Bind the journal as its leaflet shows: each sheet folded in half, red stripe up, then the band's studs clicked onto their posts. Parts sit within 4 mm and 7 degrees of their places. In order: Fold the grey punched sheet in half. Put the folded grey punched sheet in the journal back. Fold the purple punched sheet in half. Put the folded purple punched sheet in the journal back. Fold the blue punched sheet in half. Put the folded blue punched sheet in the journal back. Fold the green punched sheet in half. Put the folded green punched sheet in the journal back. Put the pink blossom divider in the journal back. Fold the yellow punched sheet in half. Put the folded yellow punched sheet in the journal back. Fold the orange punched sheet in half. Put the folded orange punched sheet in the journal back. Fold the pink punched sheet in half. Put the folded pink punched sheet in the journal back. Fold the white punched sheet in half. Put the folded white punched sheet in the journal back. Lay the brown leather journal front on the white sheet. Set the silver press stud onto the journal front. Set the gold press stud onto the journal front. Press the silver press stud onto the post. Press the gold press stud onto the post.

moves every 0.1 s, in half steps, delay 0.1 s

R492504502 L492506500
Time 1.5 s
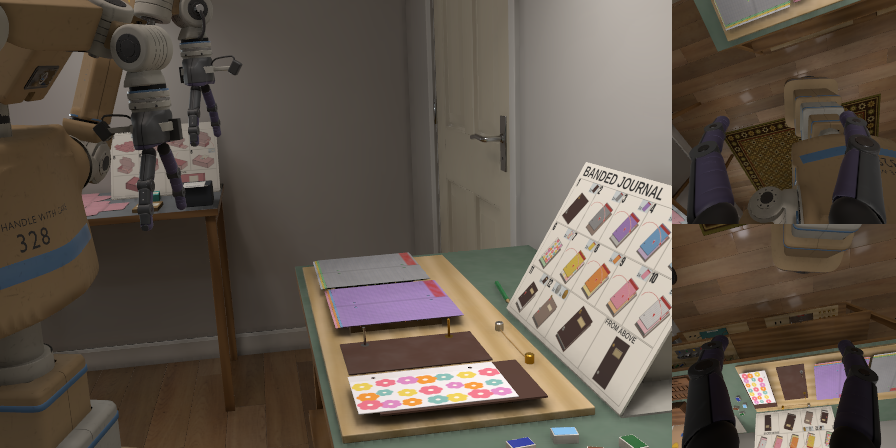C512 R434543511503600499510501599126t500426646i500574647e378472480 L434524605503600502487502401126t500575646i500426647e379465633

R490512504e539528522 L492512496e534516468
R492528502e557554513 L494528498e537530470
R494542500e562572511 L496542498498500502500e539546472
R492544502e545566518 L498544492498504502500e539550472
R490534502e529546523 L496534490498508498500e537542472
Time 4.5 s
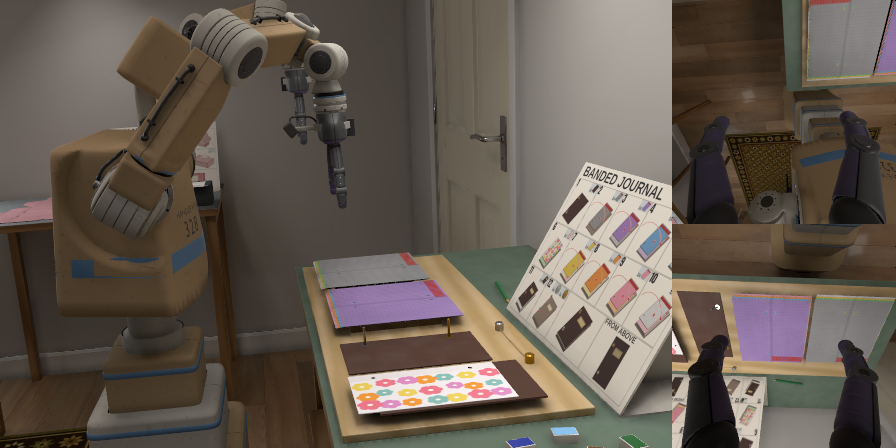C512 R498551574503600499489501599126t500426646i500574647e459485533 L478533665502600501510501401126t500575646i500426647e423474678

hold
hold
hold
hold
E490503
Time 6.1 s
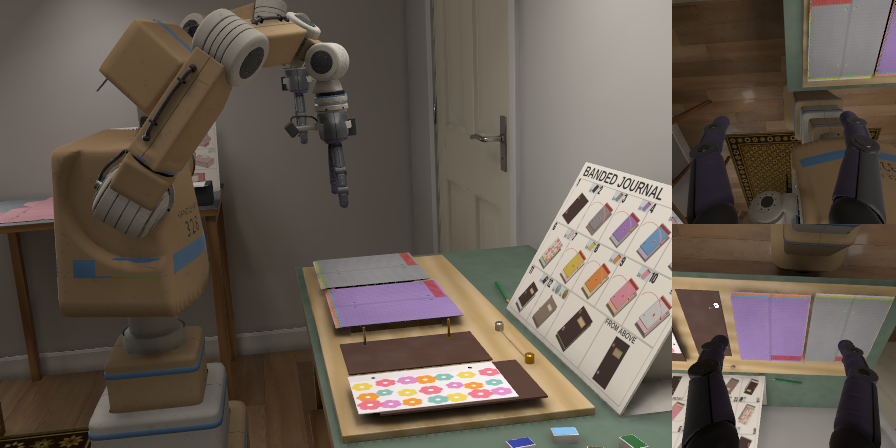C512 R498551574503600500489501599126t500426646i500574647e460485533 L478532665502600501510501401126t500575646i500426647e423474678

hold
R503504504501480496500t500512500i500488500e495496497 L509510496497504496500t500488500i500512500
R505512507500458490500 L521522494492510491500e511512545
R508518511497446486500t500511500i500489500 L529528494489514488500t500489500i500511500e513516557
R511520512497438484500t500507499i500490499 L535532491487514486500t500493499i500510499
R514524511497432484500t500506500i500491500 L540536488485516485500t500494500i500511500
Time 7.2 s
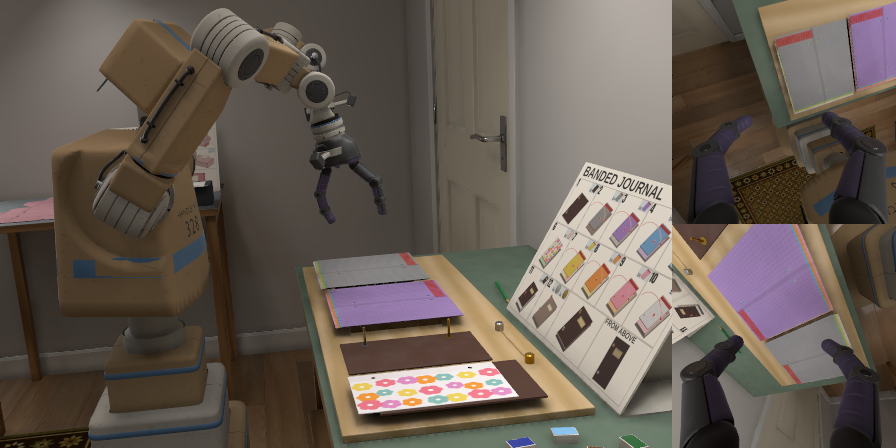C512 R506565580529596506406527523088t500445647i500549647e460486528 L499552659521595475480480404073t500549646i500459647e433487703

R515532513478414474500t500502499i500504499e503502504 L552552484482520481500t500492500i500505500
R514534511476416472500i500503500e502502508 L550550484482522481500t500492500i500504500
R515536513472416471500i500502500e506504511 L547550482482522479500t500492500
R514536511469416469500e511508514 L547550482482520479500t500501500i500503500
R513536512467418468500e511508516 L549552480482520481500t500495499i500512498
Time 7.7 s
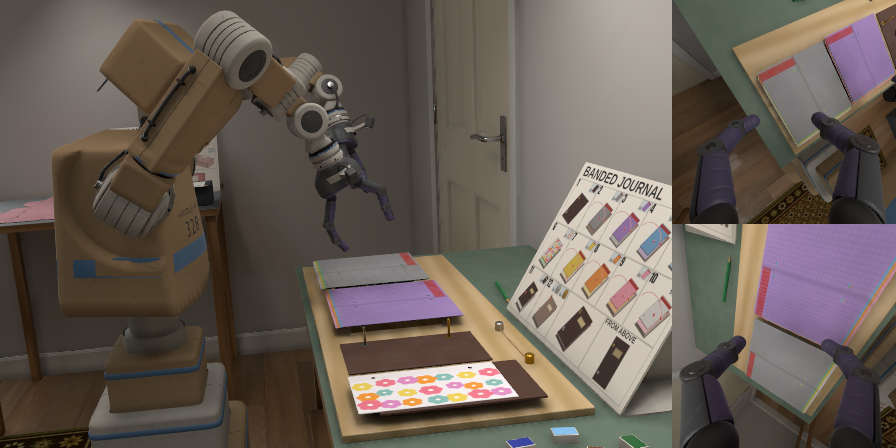C512 R511574584544589512425544451090t500447646i500553647e461486530 L512565654529586458460471413059t500540646i500464647e442500712

R510536510465422468500e512510518 L549554480482522481500t500496500i500501500
R510534508463426469500e519518515 L547552480482520481500t500490499i500511498
R509530506464430471500e521520514 L543550479484518481500t500498500i500495500
R507532505464434471500 L538548478484518483500i500495500
R505532505464438471500 L537546478484518483500i500493501
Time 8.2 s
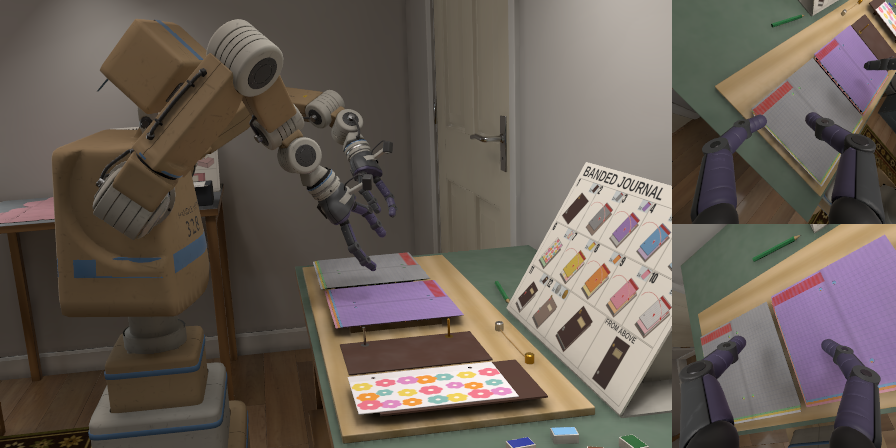C512 R514583587558579519489530405090t500447646i500553647e465490535 L524579648531574440440466427049t500535646i500468646e450515714

R503532504464446471500e529532515 L532542477487516484500
R502528502468452472500 L526540477487514486500
R500526500471456475500 L522536477487514488500
R500520498473464479500e525532505 L515528481490512490500
R498510498483480487500e524528495 L506516487495506493500
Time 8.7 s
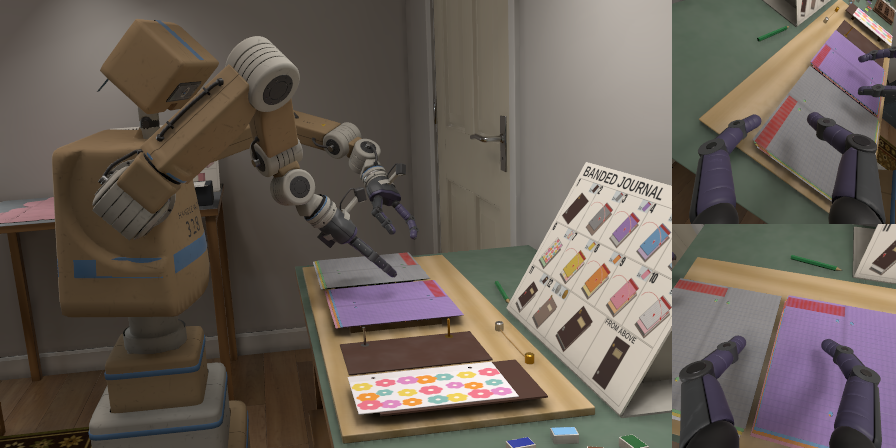C512 R516591588567570524536497407090t500447646i500553647e471497538 L532590643530563428427466441054t500536646i500465647e457528712

R498502498
hold
hold
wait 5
R496496499 L497494496
R496494499
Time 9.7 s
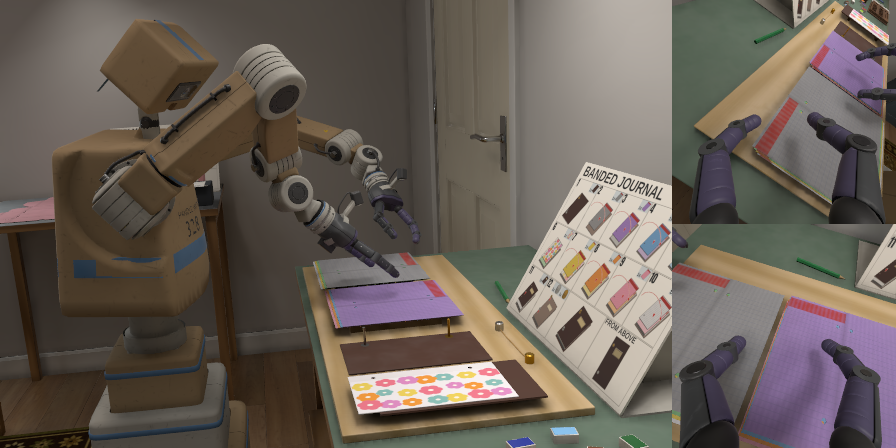C512 R515592588568570524538495408090t500447646i500553647e472499538 L532590642530562427427466441054t500536646i500465647e457529712

hold
L498496498
hold
R498502498 L498502498
R498520498 L498534498
R497538496 L499562496
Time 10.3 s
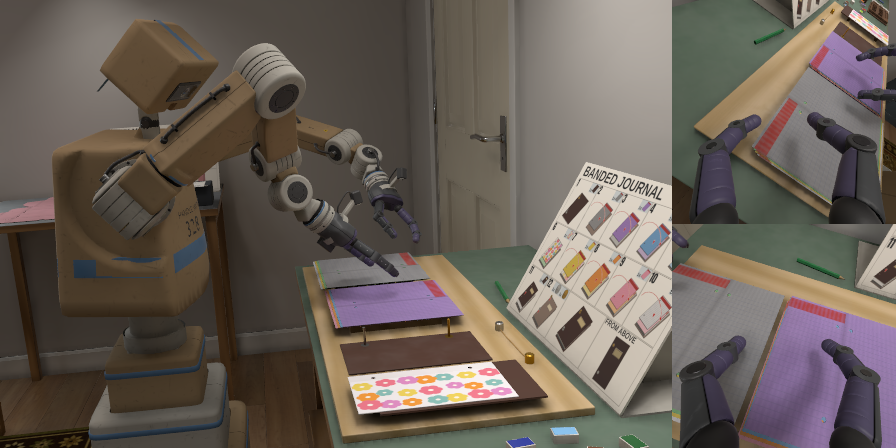C512 R515592588568569524538495408090t500447646i500553647e473500539 L532591642530562427426467441054t500536646i500465647e458530712

R497536496 L500554498
R498520498e516526501 L498528498
R496508499e512518498 L496508499500500498500
Re507512496
Li500499500
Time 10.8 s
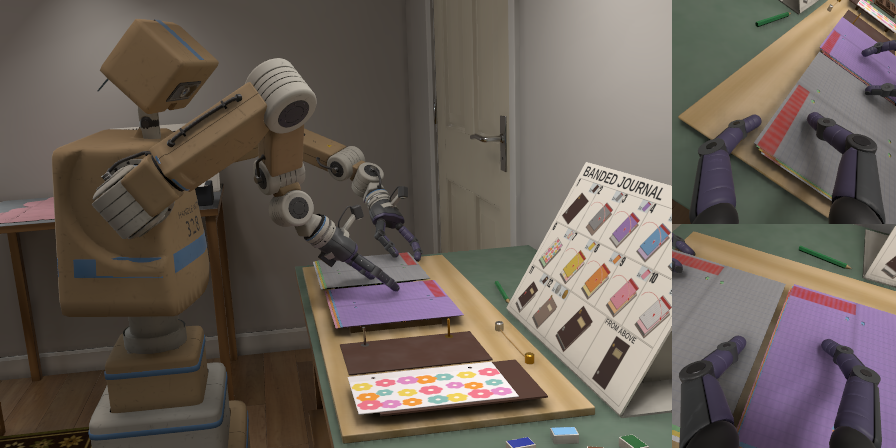C512 R515598588568569524538495408089t500447646i500553647e477505540 L532601642531561427426467441054t500536646i500465646e459535711

hold
Rt500499501 L496500499
L493496497
R498500498 L491492498i500499501
hold
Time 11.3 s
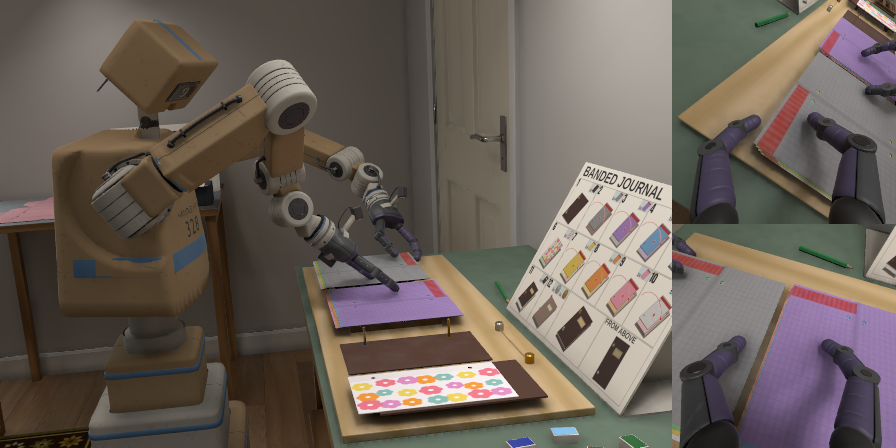C512 R515598588568569525538496408090t500447646i500553647e477505539 L531601641530561427426467441055t500536646i500464646e459535712

R498502498
Rt500499500
hold
L498496498
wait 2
L492498500
L488500500
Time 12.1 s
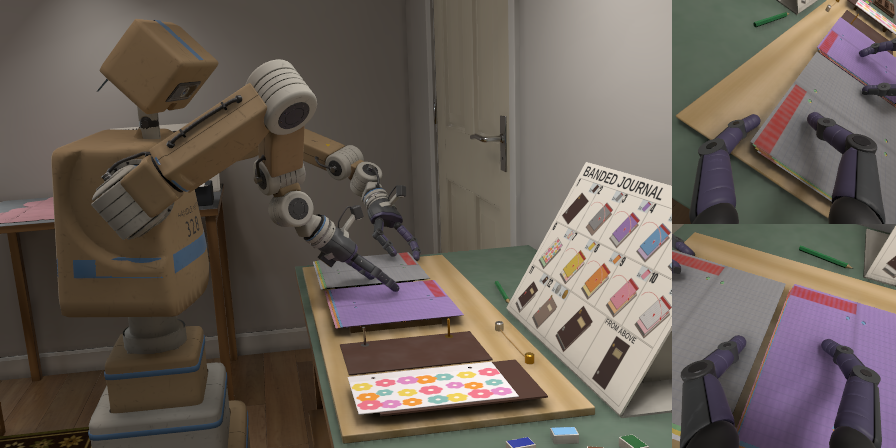C512 R515598588568569525538496408090t500447646i500553647e477505539 L530600641530561427426467441055t500536646i500464647e458535712

L488498500
L491494498
Rt500498499 L496488499
L498482498
L498478502
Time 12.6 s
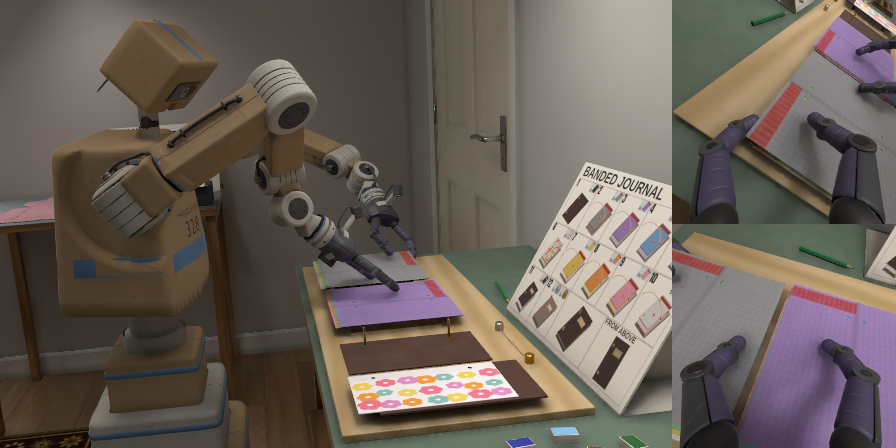C512 R515598588568569525538496408090t500446646i500553647e477505539 L529598642530561427426467441055t500536646i500464647e457533713

L495476507
L491472514
L487472517
L480472494
Rt500499501 L477472468
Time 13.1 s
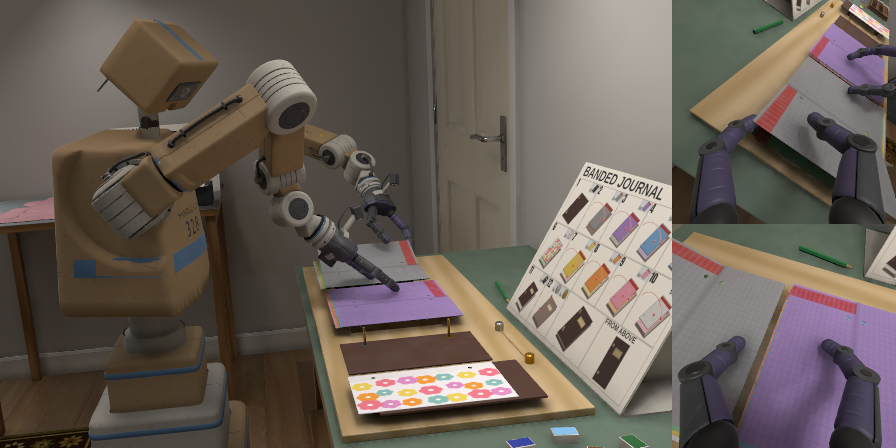C512 R515598588568569524538496408090t500446645i500553647e477505539 L527592644530561427426467441055t500536646i500464647e454530716

L484480471
L493492487
L497498496
hold
L493494495500502500500
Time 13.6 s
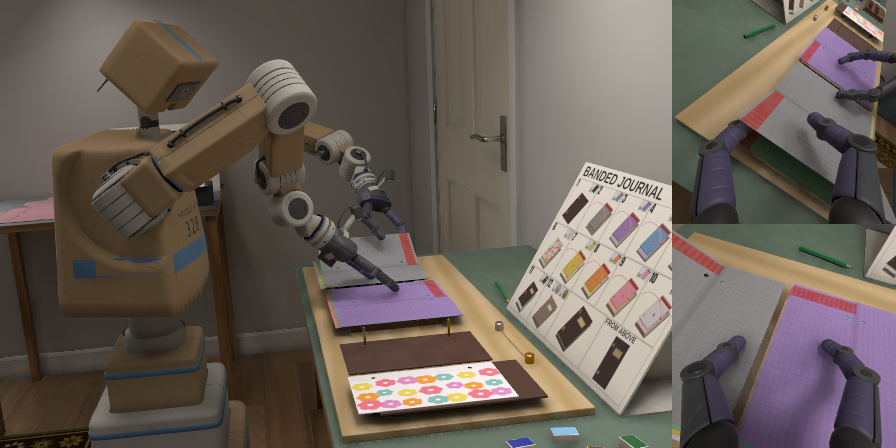C512 R515598588568569525538496408090t500446646i500553647e477505539 L525590640530561427426467441055t500536646i500464647e454528716

L470472482498504498500
L444452466493504497500e479478516
L433446450491506498500e480478514
L434454434489506498500e491484504
L446470423489508496500
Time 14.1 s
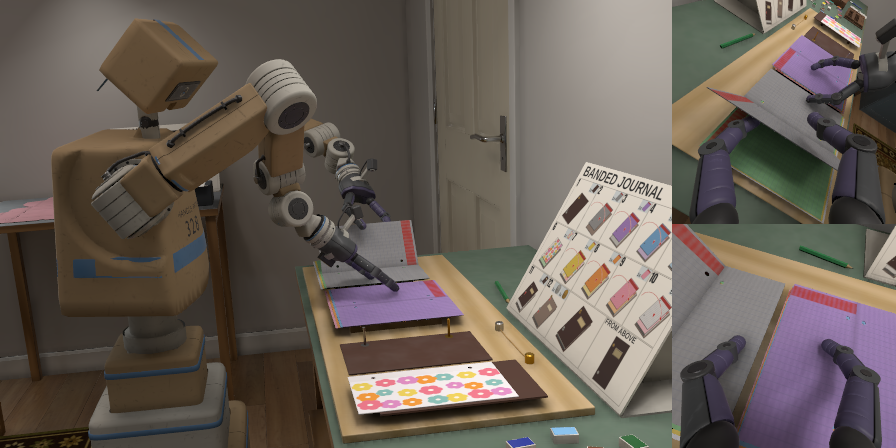C512 R515598588568569525538496408090t500446646i500553647e477505539 L510579627528555422423465447055t500536646i500464647e450523719

L455486419489508496500
L466504423489508496500
L476516431489508496500
L485526446491504498500
L488530460496502499500i500502499
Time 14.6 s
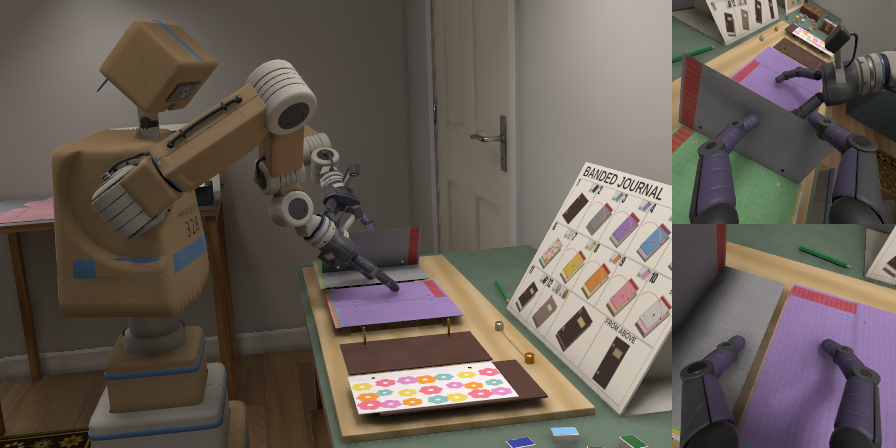C512 R515598588568569525538496408091t500446646i500553647e477505539 L504583609525548416419463455056t500536646i500463647e456528713

R498498498 L493520477498502498500
R497494495t500500499 L498510490
R500490478e506504470 L498508498
R502486457498502500500t500501500e512512438 L498514498
R506484436498508509500e503500420 L498522498
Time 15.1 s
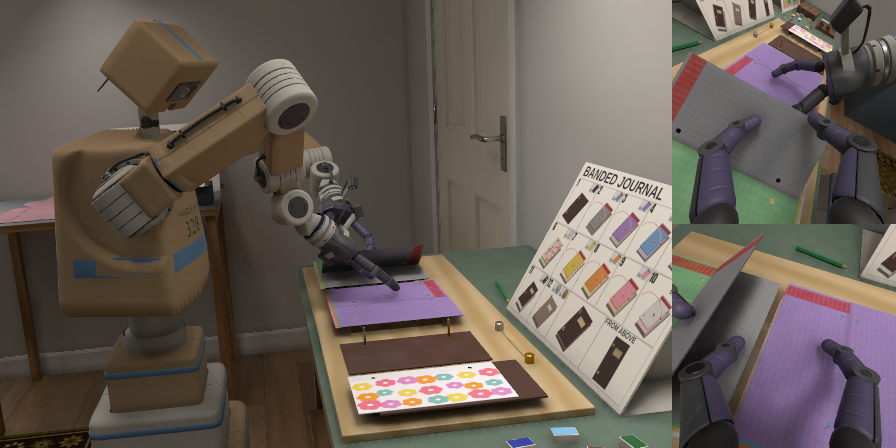C512 R516597582567571523537495407090t500446646i500553647e478506533 L503588607525547415418463456054t500536646i500465646e459532711

R510482425498516519500e488486417 L500528498
R511478433498518523500e480482429 L498530498
R508476449498518523500 L498528500
R502482471497512515500 L498524500
L498516500
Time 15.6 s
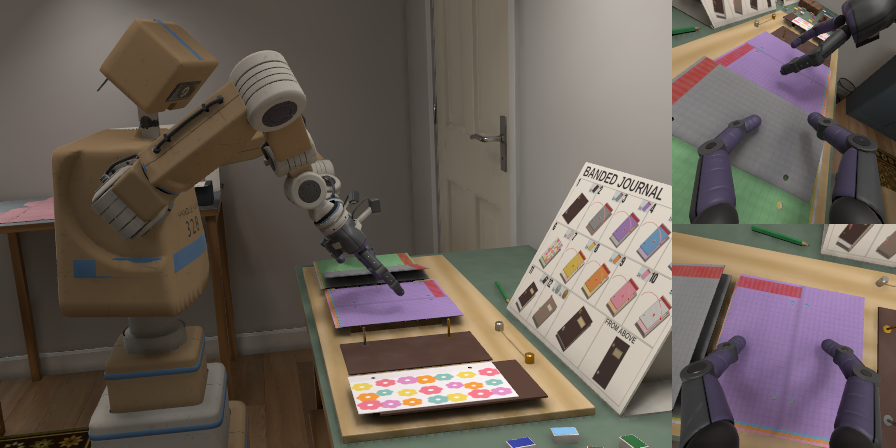C512 R518593568557581514525499403090t500446646i500553647e473501517 L504595607525547415418463455054t500536646i500465646e460537710

L498508500
R498496500500500500500 L498498500
L496484503
R497496507 L498468509
R493492538501504506500 L500454531
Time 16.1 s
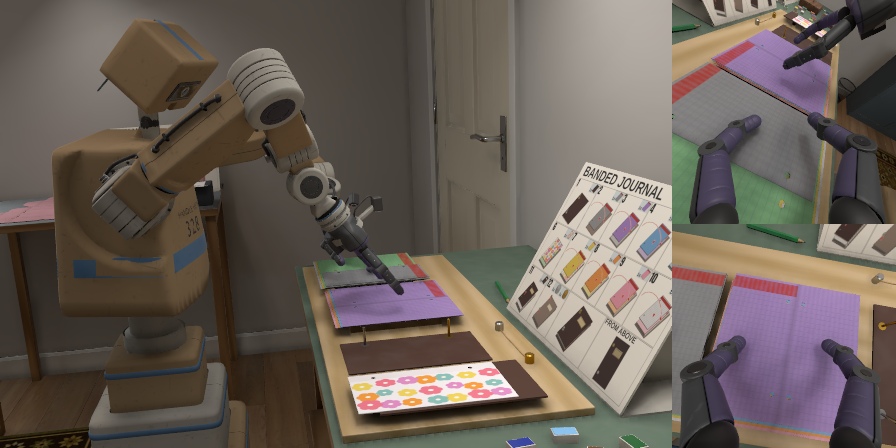C512 R518592569556582513524499403090t500446646i500553647e473501517 L504592609525547415419463455054t500536646i500465646e459536711

R488486572500508510500 L505446556
R483486591498510511500 L518456572504498501500
R482492593498510511500 L535472575509494504500
R484496593498508513500 L550486570511494506500e489476506
R483500591498508513500 L559496562511494504500e502480491
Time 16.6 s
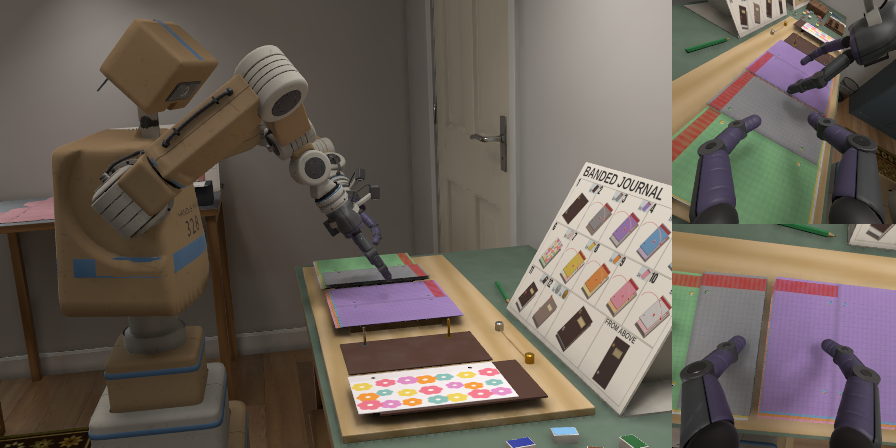C512 R514591591549587507517499401090t500446646i500553647e473500541 L511584626527552419421463451054t500536646i500465646e452528719

R483504589500510512500 L566506556511494504500
R484508583500508510500 L570512553513492504500
R489506549501504506500 L564524546513492504500
L557530540511492502500
L535520522
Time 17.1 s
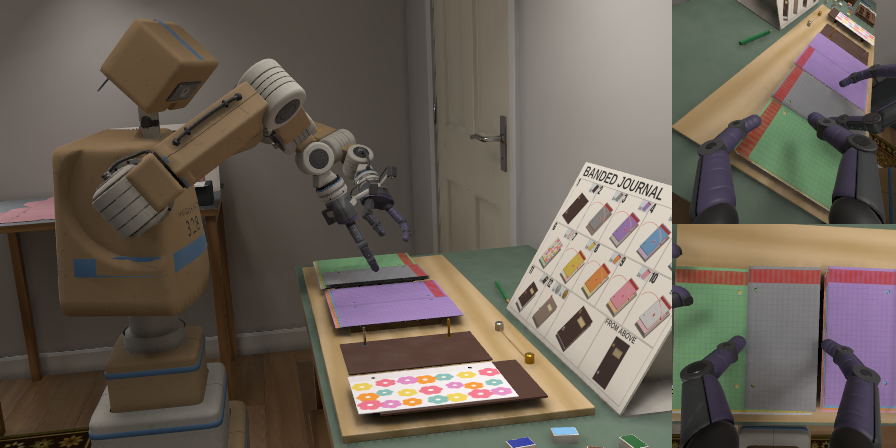C512 R511593608542591504511500401090t500446646i500553647e471504557 L530591641529561426426466442054t500536646i500465646e456528713

R497496496 L509506506504498499500
hold
L498496498
R500498498
hold
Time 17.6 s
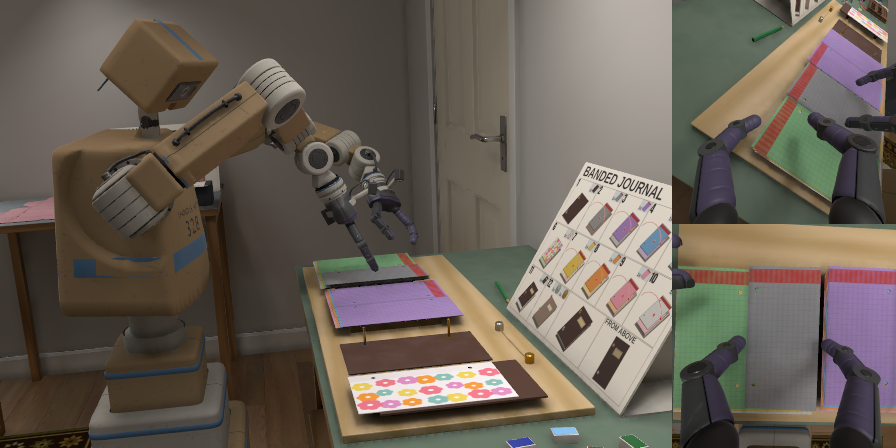C512 R511592608542591505511500401090t500446646i500553647e471504557 L531591642530562427426467442054t500536646i500465646e457528713

hold
hold
R502518498
R505536497
R504532497
R500516498
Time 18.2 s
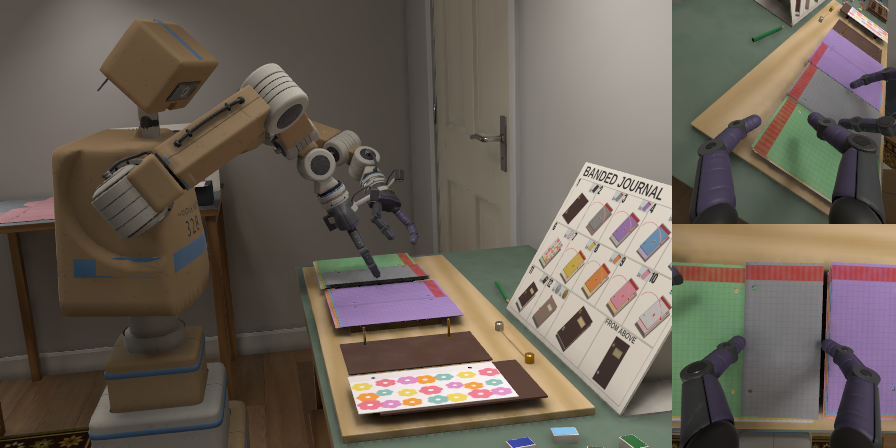C512 R512598608542591504511500401090t500446646i500553647e473508558 L531591642530562427426467442054t500536646i500465646e457528713

hold
hold
hold
Rt500511500i500489500
hold
Rt500511500i500489500
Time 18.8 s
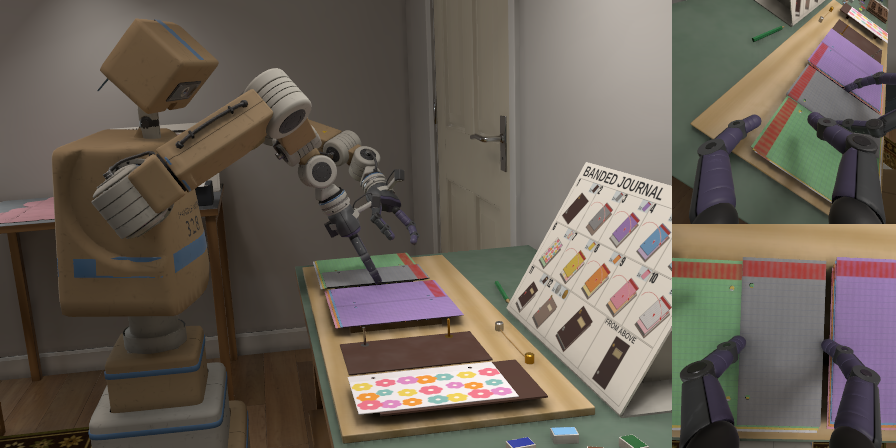C512 R512599608542591505511500401082t500450646i500549647e473508558 L531591642530562427426467442054t500536646i500465646e457528713

Rt500498500i500498500
Rt500501500i500492500
Rt500504500i500489500
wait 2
R498498498
R498494498
R498486498
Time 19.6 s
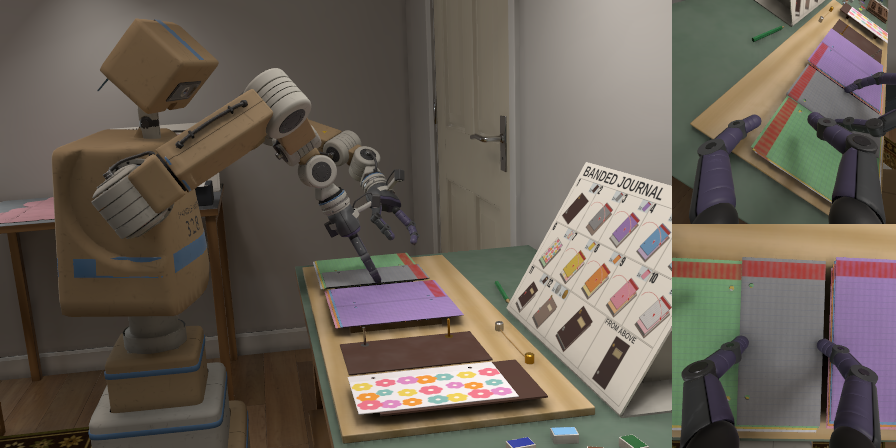C512 R512599608542591505511500401081t500450646i500547647e473508558 L531591642530562427426467442054t500536646i500465646e457528713

R498478498
R499472494
R500470488
R501472463e498478470
R505480424e508476435
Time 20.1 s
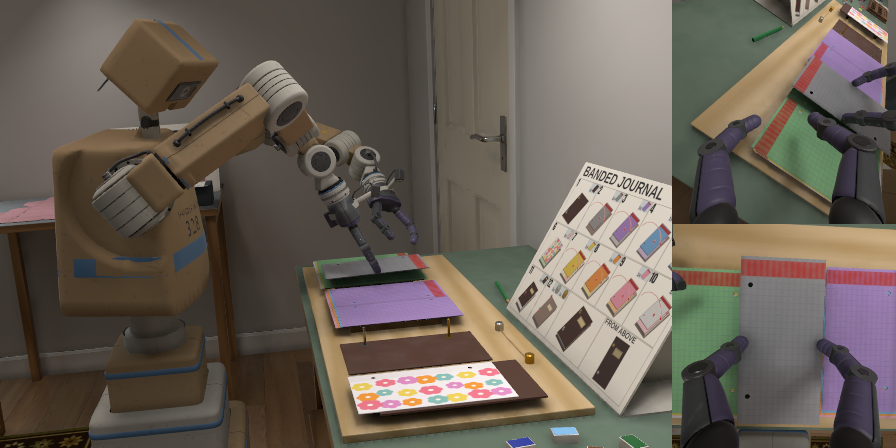C512 R512592604542590505511500401081t500449646i500547647e472503554 L531591642530562427426467442054t500536646i500465646e457528713

R510488396e515480409 L501492475
R510494388e511486402 L508482435
R510496388 L512478406
R511498390 L514484397
R511498390 L514490397
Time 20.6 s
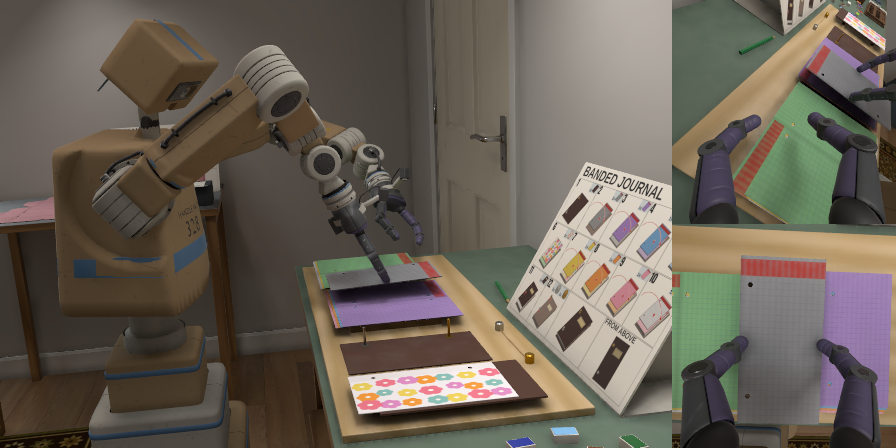C512 R516591572542590505511500401081t500449646i500547647e473500527 L534588622529562427426467442054t500536646i500465646e463527702

R510500388 L514494395
R509500390 L512498398
R509500392e483534395 L512500398
R506498417e488538417 L512506398
R501498463 L513514402
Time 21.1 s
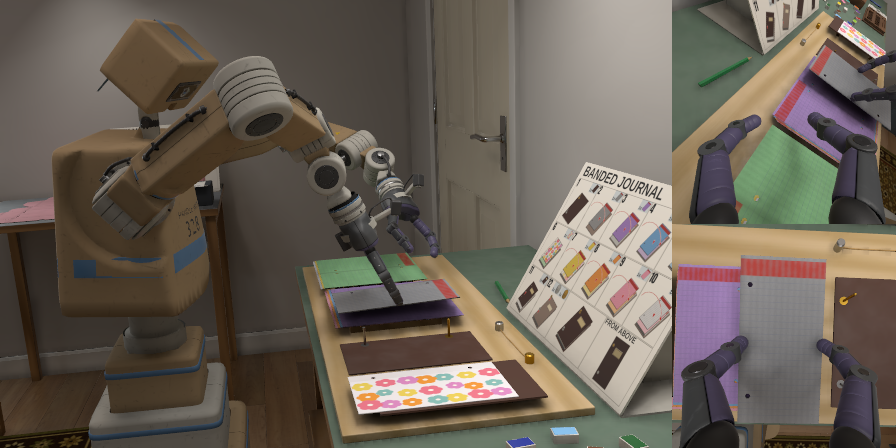C512 R519592547542590506511501401081t500449646i500547647e469505499 L538589596529562427426467442054t500536646i500465646e471530680

R498498492498500500500 L510514427498498498500
L502506471
hold
hold
hold
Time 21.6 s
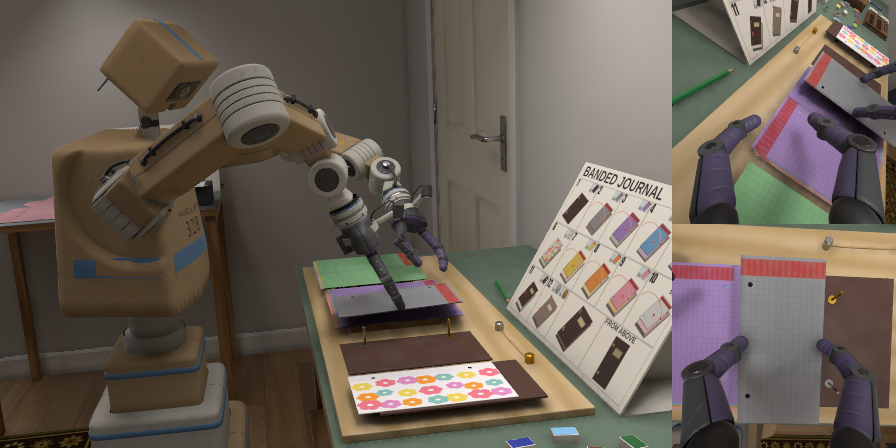C512 R519592546542591505511500401081t500449646i500547647e469506498 L540591586530561427426467441054t500536646i500465646e472534671

hold
R498496502
R499496504 L497498507
R499496504
hold
hold
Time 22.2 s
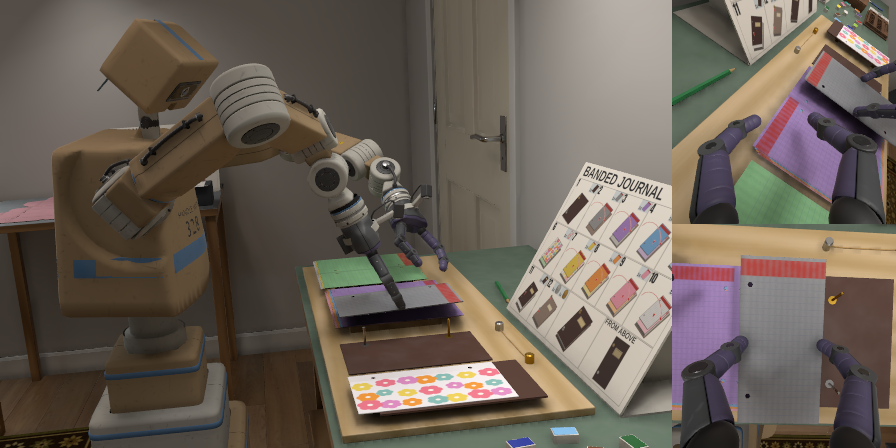C512 R519592546542591505511500401081t500449646i500547647e469506499 L540591587530561427426467441054t500536646i500465646e472534671

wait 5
R501492465
R504490430e475530436
R505494413e469540427
R507500413e467534435
R508504417e466532443
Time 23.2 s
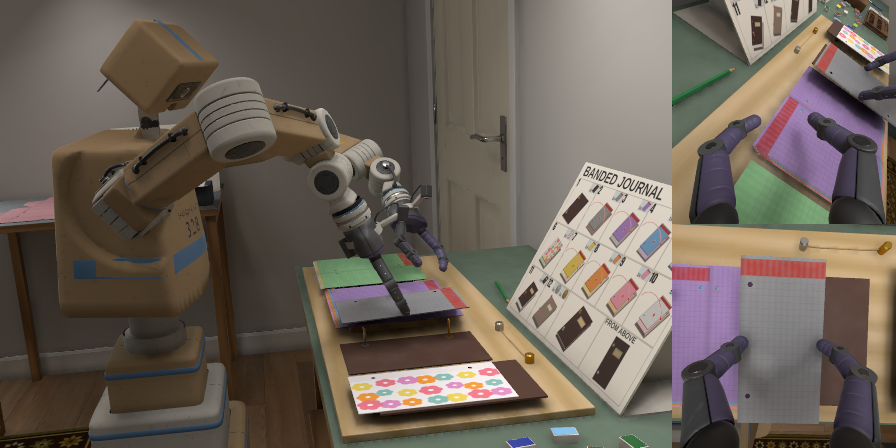C512 R521591532542591505511500401081t500449646i500547647e462512484 L540591587530561427426467441054t500536646i500465646e472534671

R505506424e472542451
R503506444e481536467
R502502467 L498496502
R500500488
hold
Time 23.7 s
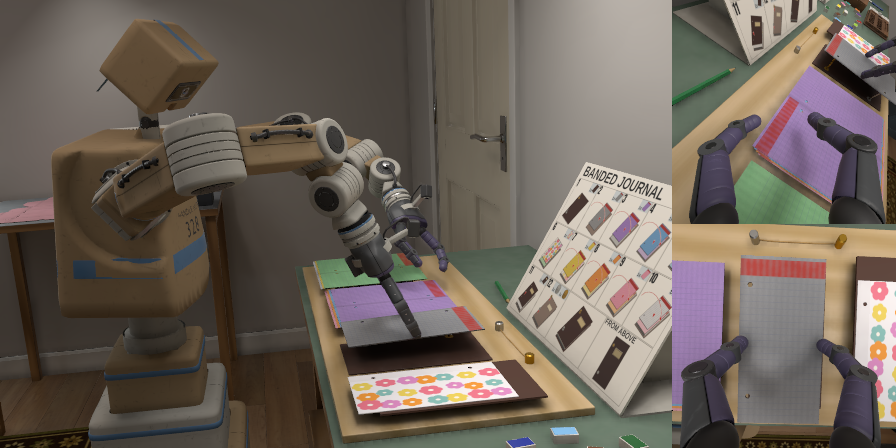C512 R523593516542591505511500401081t500449646i500547647e456519475 L540591587530561427426467441054t500536646i500465646e472534671

hold
hold
R498498502498502502500
R498500502497502505500
R498504502496500503500
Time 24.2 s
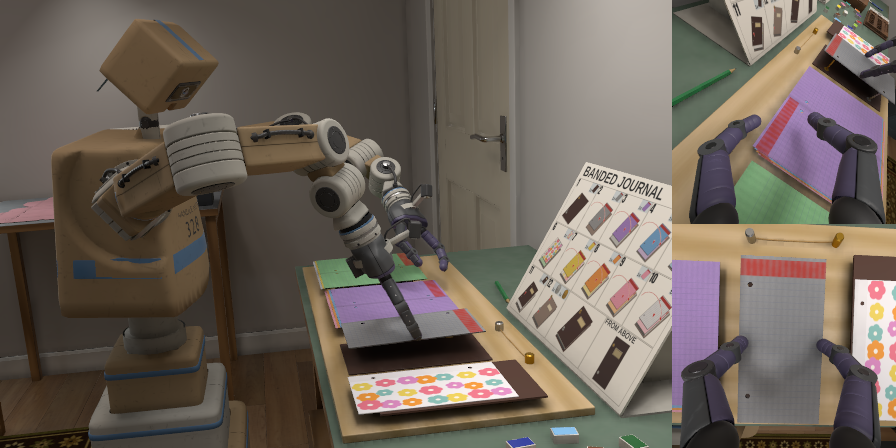C512 R523593516540591504510499401081t500449646i500547647e457518477 L540591587530561427426467441054t500536646i500465646e472534671

R498506502
R498510502
R496514501
R496518501
R498520502
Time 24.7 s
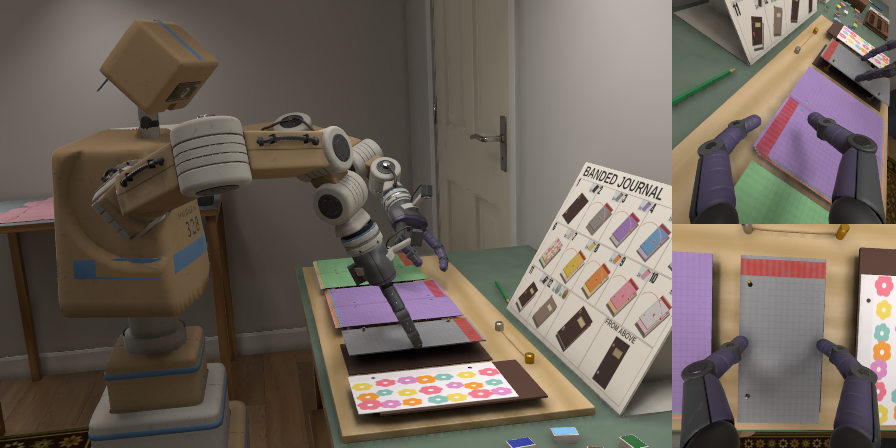C512 R523598516540592503511498401081t500449646i500547647e458520477 L540591587530561427426467441054t500536646i500465646e472534671

R498522502
R496522501
R496512501
hold
hold
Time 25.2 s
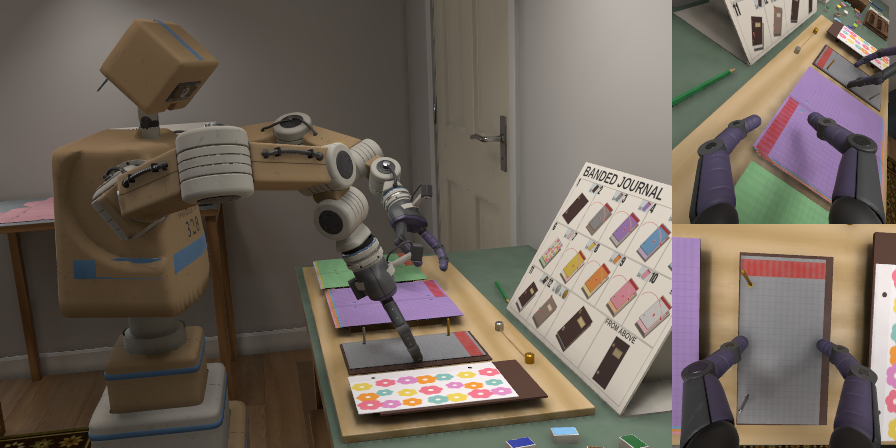C512 R523602516540592503511499401081t500449646i500547647e459522476 L540591587530561427426467441054t500536646i500465646e472534671

hold
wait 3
Rt500505500i500492500 L494530501
Rt500502500i500498500 L492558500
R498496502t500498500i500504500 L494546499500500500500
R498494502t500497500i500506500 L496518501
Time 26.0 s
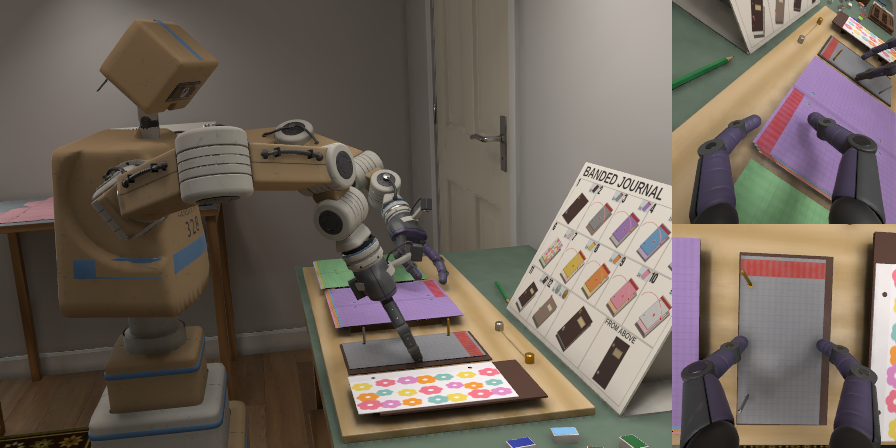C512 R523602516540592503511499401081t500449646i500547647e459522476 L539600587530561427426467442054t500536646i500465646e472539670

R498488502i500507500
R499480504500498498500i500504500
R497474515502492489500
R497472527504486479500
R497476537503482475500
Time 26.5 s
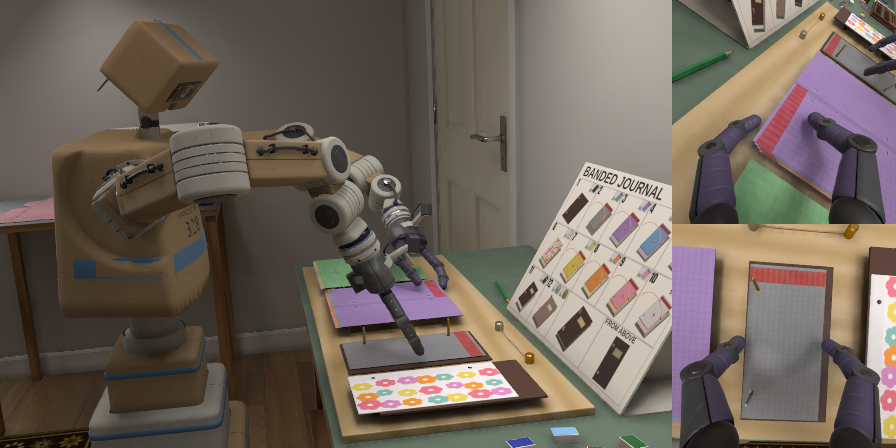C512 R523597520549587508518499402090t500446646i500553647e457522474 L539600587530561427426467441054t500536646i500465646e472540670

R498482541503480475500
R498488543503480475500 L498498502
R499492545505480473500
R498500541505480473500
R497510535505482475500
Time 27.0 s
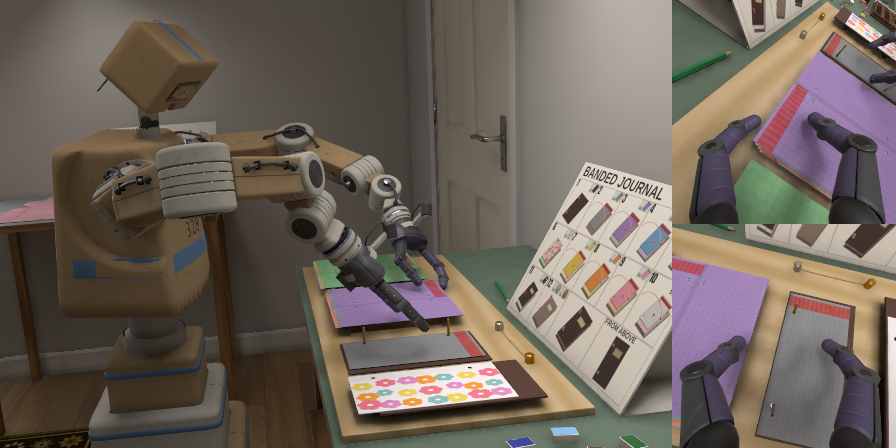C512 R523596531566573521535495406090t500446646i500553647e453528470 L539600587530562427426467441054t500536646i500465646e472540670

R496516521503488485500
R497516507
R498508502
hold
hold
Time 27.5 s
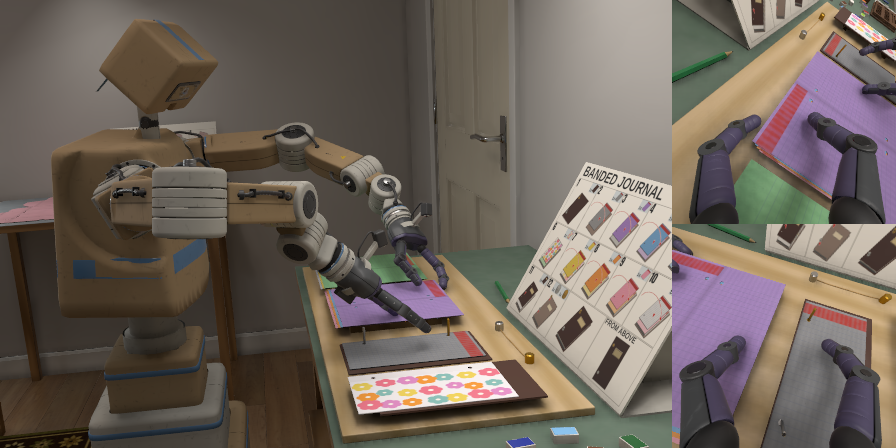C512 R523598533568569524538495408090t500447646i500553647e452532469 L539600587530562427426467441054t500536646i500465646e472540670

hold
L491498504
L484498503
R496500501
L492494502
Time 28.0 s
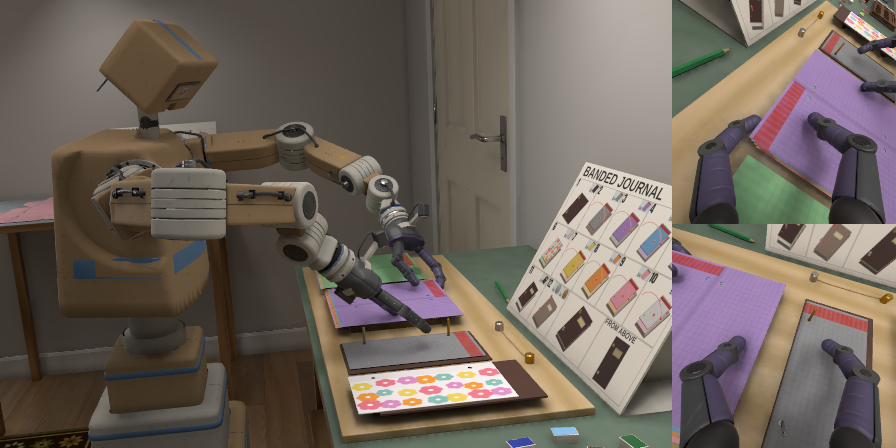C512 R523598533568569525538495408090t500447646i500553647e452533468 L538601587530561427426467441054t500536646i500465646e472539671

L494488501
L496482503
L497478505
L496476509
L491474518
